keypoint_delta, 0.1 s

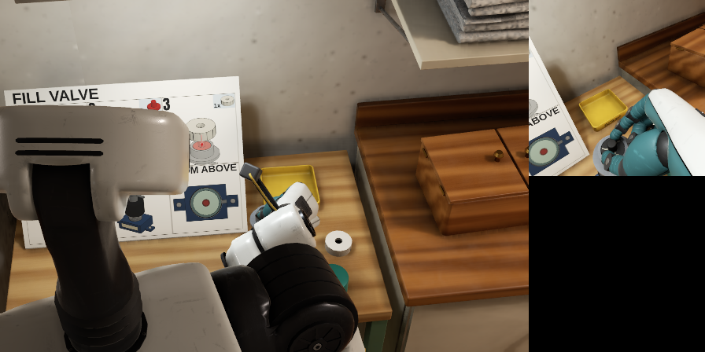R 9 1019 930, -47 75 47, 71 0 71, 6, tips 15 32 124, 16 61 125, 6 43 74, -10 40 66, -21 39 59. Base. Camera 1187, 0 71 70, 100 0 0

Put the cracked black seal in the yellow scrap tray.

R500500500504500503497500496t500504500i501495500m500500500r500500500l500500500 B500500500
